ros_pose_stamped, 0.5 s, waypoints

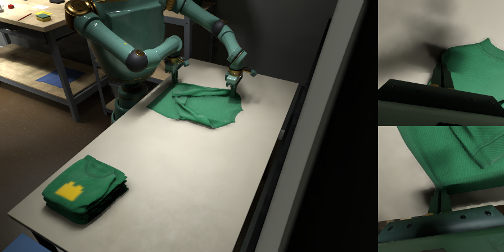R 240 130 21, -1 4 -100, 35 -93 -4, 4. L 540 261 22, -1 4 -100, 35 -94 -4, 3. Base. Camera 1246 -690 763, -57 52 -63, 67 74 1
right_pose: {position: {x: 0.2404, y: 0.1298, z: 0.0208}, orientation: {x: -0.984, y: -0.180, z: 0.002, w: 0.020}}
right_gripper: {position: 0.0040}
left_pose: {position: {x: 0.5399, y: 0.2613, z: 0.0221}, orientation: {x: -0.984, y: -0.178, z: -0.001, w: 0.019}}
left_gripper: {position: 0.0030}
base: {forward: 0.0000, left: 0.0000, turn_left: 0.000}

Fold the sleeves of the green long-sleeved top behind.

right_pose: {position: {x: 0.2429, y: 0.1158, z: 0.0398}, orientation: {x: -0.981, y: -0.179, z: 0.014, w: 0.073}}
right_gripper: {position: 0.0007}
left_pose: {position: {x: 0.5484, y: 0.2440, z: 0.0456}, orientation: {x: -0.982, y: -0.178, z: 0.007, w: 0.070}}
left_gripper: {position: 0.0000}
base: {forward: -0.0002, left: 0.0005, turn_left: 0.000}
